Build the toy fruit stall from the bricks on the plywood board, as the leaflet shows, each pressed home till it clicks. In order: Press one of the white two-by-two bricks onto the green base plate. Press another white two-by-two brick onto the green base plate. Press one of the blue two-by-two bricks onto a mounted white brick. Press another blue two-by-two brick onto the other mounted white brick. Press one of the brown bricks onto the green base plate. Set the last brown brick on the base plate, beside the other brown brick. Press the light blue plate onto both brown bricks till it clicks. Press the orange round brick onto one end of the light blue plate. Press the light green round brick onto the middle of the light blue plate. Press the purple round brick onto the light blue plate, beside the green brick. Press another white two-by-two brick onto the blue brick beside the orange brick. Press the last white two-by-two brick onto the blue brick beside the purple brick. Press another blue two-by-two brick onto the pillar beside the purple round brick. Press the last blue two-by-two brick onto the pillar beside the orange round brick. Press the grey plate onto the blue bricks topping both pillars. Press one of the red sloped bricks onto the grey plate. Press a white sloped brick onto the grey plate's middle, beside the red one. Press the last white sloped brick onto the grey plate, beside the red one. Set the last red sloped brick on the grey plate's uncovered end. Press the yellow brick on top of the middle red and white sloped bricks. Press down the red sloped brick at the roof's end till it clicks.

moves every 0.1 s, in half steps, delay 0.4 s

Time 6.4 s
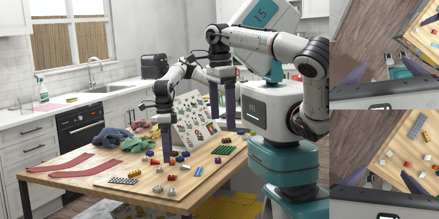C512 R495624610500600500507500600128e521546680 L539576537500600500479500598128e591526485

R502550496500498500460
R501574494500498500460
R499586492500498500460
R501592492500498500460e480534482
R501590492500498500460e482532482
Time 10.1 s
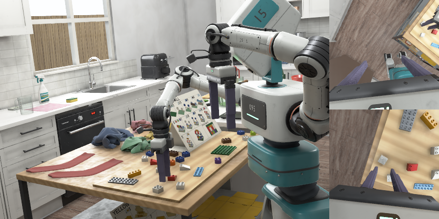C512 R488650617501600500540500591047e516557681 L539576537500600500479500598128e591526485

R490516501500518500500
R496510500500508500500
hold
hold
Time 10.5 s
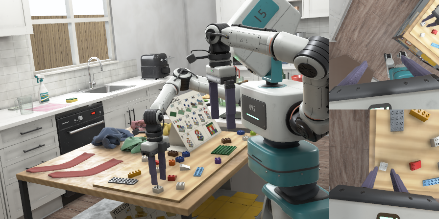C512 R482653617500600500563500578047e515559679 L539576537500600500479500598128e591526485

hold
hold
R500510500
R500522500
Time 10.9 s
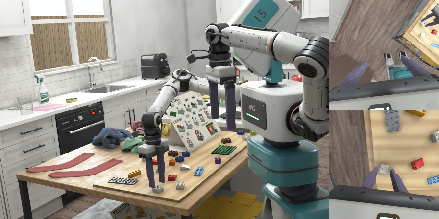C512 R481655617500600500567500574047e515560678 L539576537500600500479500598128e591526485

R500526500
R500522500500502502500
R502516500
R502510500500500500500
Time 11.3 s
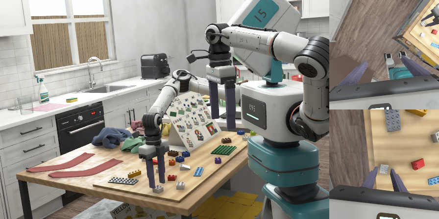C512 R481657617500600500567500574047e514561678 L539576537500600500479500598128e591526485

hold
hold
hold
R500500500500500500472
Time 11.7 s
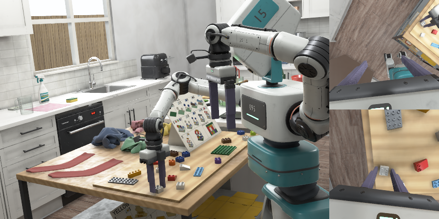C512 R481661617500600500568500574047e514562678 L539576537500600500479500598128e591526485

hold
hold
hold
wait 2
R500496500
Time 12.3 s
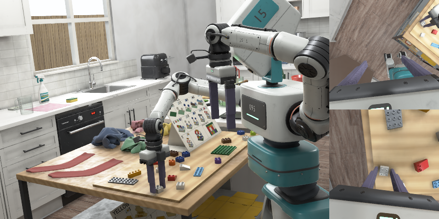C512 R481661617500600500568500574031e514563678 L539576537500600500479500598128e591526485

R500488500e504486502
R500478500
R500474500
R497474510500502500500
R491474525500508500500
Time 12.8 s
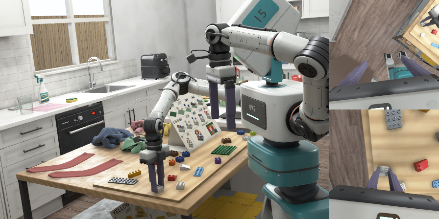C512 R481660617500600500568500574030e514561678 L539576537500600500479500598128e591526485

R486474540500512500500
R483476548500514498500
R482480552500514500500
R480488557500516500500e516508538
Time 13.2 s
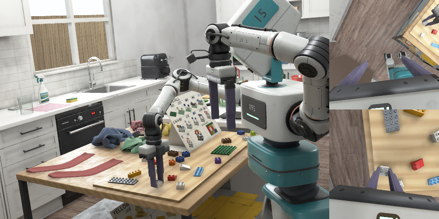C512 R480654620500600500569500572030e516559680 L539576537500600500479500598128e591526485

R482494556502514500500e514518539
R484498552502512500500
R488500538502510500500
R494498517
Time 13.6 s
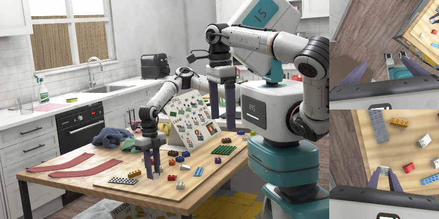C512 R476650631500600500577500564030e519559689 L539576537500600500479500598128e591526485

hold
hold
hold
B500500497
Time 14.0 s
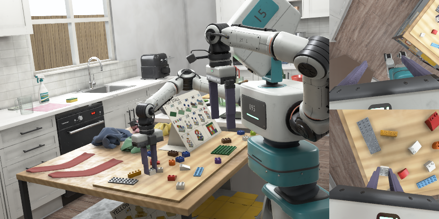C512 R474649639500600500581500558030e521561693 L539576537500600500479500598128e591526485

B500500489
B500500478
R500502502498500500500 B500500467
B500500456
R500500502 L498500502 B500500446
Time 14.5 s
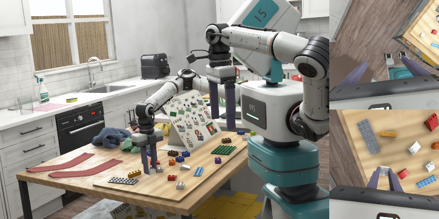C512 R474649640500600501582500558030e522561694 L539576537500600500480500598128e589526485

B500500438
B500500432
B500500427
R500500502 B500500424
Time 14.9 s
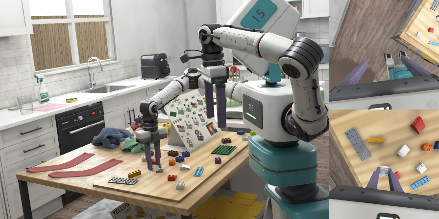C512 R480650655500600500588500548030e536561705 L533576546500600500491500600128e575526489

B500500423
B500500423
B500500425
B500500430
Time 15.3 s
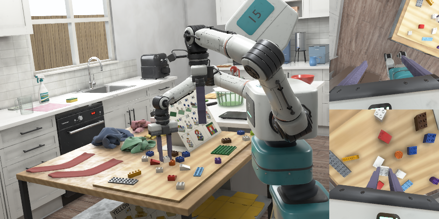C512 R495649681500600500596500529030e561561719 L523576563500600500512500599128e552526499

B500500436
R500500498 B500500444
B500500452
B500500462
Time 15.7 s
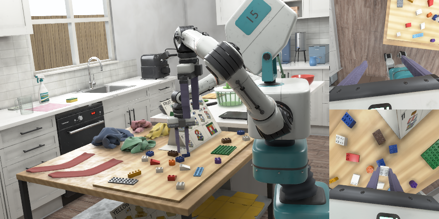C512 R517649706500600500600500506030e590561727 L518576584500600500535500594128e531526515

B500500473
R498500498 L500500498 B500500485
hold
R498500498 L500500498
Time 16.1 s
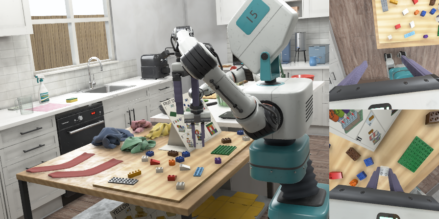C512 R536649719500600500599500490030e609561728 L517576599500600500550500587128e520526528

hold
hold
hold
R520496516500508500500
